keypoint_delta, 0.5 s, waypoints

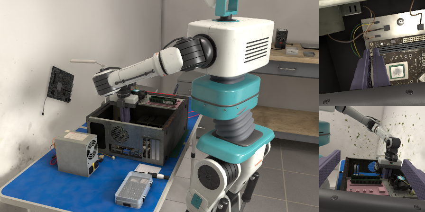R 120 385 1605, -49 0 -87, -87 0 49, 128. L -153 664 1370, 3 100 7, 94 -1 -34, 6. Base. Camera 739, 0 38 93, 100 -1 0

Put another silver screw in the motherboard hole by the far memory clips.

R500500500 L502511503496501503504500500 B500500500
